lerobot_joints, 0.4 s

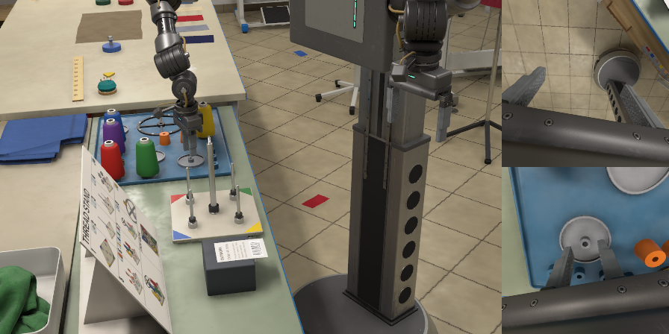R joints 77 51 -125 111 -49 -22 -26, 375 -358 50, 0 0 -100, -16 -99 0, 36. L joints -13 125 12 125 -66 25 138, 367 478 412, 0 0 -100, 0 -100 0, 110. Torso joints 891. Base. Camera 1360 1268 984, -53 -71 -47, -79 61 -3
{"right_j1.pos": 77.1, "right_j2.pos": 50.5, "right_j3.pos": -124.8, "right_j4.pos": 110.8, "right_j5.pos": -49.2, "right_j6.pos": -22.4, "right_j7.pos": -26.4, "right_grip.pos": 33, "left_j1.pos": -13.4, "left_j2.pos": 124.5, "left_j3.pos": 11.7, "left_j4.pos": 124.8, "left_j5.pos": -66.1, "left_j6.pos": 24.6, "left_j7.pos": 137.8, "left_grip.pos": 100, "t1.pos": 891.4, "forward.pos": 0.0, "left.pos": 0.0, "turn_left.pos": 0.0}

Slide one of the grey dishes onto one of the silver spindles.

{"right_j1.pos": 73.3, "right_j2.pos": 49.0, "right_j3.pos": -124.6, "right_j4.pos": 106.8, "right_j5.pos": -46.0, "right_j6.pos": -23.0, "right_j7.pos": -28.9, "right_grip.pos": 33, "left_j1.pos": -13.3, "left_j2.pos": 124.5, "left_j3.pos": 11.7, "left_j4.pos": 124.9, "left_j5.pos": -66.1, "left_j6.pos": 24.5, "left_j7.pos": 137.9, "left_grip.pos": 100, "t1.pos": 891.5, "forward.pos": 0.0, "left.pos": 0.0, "turn_left.pos": 0.0}
